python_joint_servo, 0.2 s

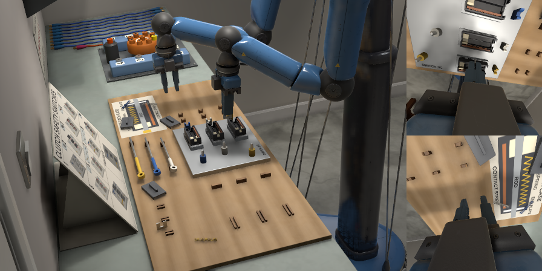R joints 3 9 103 0 -112 -91, 478 -239 94, 0 0 -100, 100 -4 0, 27. L joints -34 -2 120 -1 -114 35, 361 30 113, 6 -3 -100, 1 -100 3, 1. Torso joints 782. Base. Camera 754 1454 890, -19 -84 -50, -96 26 -8
right.servo_j([0.060, 0.150, 1.804, 0.001, -1.957, -1.595])
right.gripper.move(0.027)
left.servo_j([-0.593, -0.041, 2.092, -0.013, -1.981, 0.602])
left.gripper.move(0.001)
torso.move(0.782)
base.move(0.000, 0.000, 0.000)

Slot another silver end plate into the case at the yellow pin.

right.servo_j([0.059, 0.151, 1.803, 0.001, -1.957, -1.595])
left.servo_j([-0.700, -0.028, 2.049, -0.004, -1.980, 0.697])
left.gripper.move(0.000)
